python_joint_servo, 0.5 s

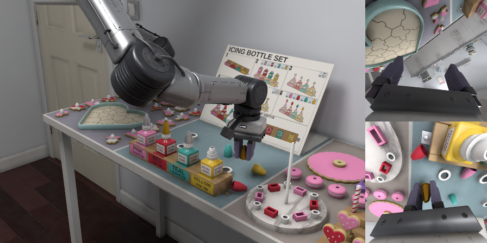R joints 36 35 -66 86 -132 76 -22, 470 -217 84, 1 0 -100, -93 36 -1, 20. L joints -21 45 -30 122 75 -80 34, 114 180 140, -50 -59 -64, 19 -79 59, 94. Torso joints 691. Base. Camera 363 -1196 570, -6 92 -38, 100 6 0
right.servo_j([0.620, 0.616, -1.152, 1.504, -2.308, 1.326, -0.388])
right.gripper.move(0.020)
left.servo_j([-0.372, 0.793, -0.529, 2.129, 1.307, -1.391, 0.588])
left.gripper.move(0.094)
torso.move(0.691)
base.move(0.000, 0.000, 0.000)

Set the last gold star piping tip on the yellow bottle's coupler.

right.servo_j([0.530, 0.843, -1.108, 1.892, -2.297, 1.416, -0.257])
right.gripper.move(0.016)
left.servo_j([-0.372, 0.793, -0.530, 2.128, 1.307, -1.391, 0.588])
